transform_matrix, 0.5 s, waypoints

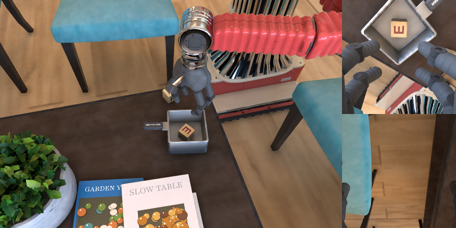R 466 70 771, 0 0 -100, 0 100 0, 126, tips 18 -74 147, 18 74 147, -18 74 147, -18 -74 147. L 473 504 623, 0 0 -100, 56 -83 0, 43, tips 18 29 147, 18 -30 147, -18 -30 147, -18 30 147. Camera 633 948 1230, -14 -56 -82, -97 23 0
right matrix: -1.000 0.001 -0.002 0.466 0.001 1.000 0.000 0.070 0.002 0.000 -1.000 0.771; gripper: 0.126; thumb: 0.018 -0.074 0.147; index: 0.018 0.074 0.147; middle: -0.018 0.074 0.147; ring: -0.018 -0.074 0.147
left matrix: 0.826 0.563 0.000 0.473 0.563 -0.826 -0.001 0.504 -0.001 0.001 -1.000 0.623; gripper: 0.043; thumb: 0.018 0.029 0.147; index: 0.018 -0.030 0.147; middle: -0.018 -0.030 0.147; ring: -0.018 0.030 0.147

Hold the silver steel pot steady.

done
